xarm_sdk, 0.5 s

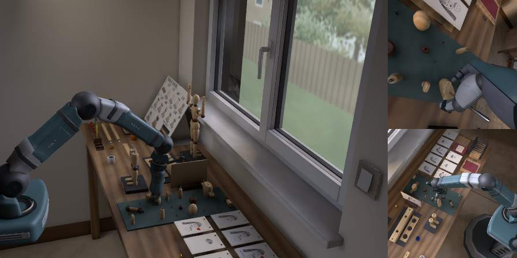R 558 186 45, -6 53 -85, -28 -82 -50, 35, tips 15 12 124, 15 82 125, 6 43 74. Base. Camera 342 -1376 1004, 21 90 -39, 98 -21 4
arm.set_servo_cartesian([558.2, 186.3, 45.5, -149.6, 11.2, -12.3])
arm.set_gripper_position(314)
arm.move_thumb(14.6, 11.9, 123.9)
arm.move_index(14.7, 81.5, 125.0)
arm.move_middle(6.3, 43.4, 74.2)
base.move(0.0, 0.0, 0.0)

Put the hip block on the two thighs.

arm.set_servo_cartesian([562.3, 190.2, 42.4, -148.6, 11.4, -8.2])
arm.set_gripper_position(316)
arm.move_thumb(14.7, 11.1, 123.9)
arm.move_index(14.8, 82.4, 125.0)
arm.move_middle(6.3, 43.4, 74.3)
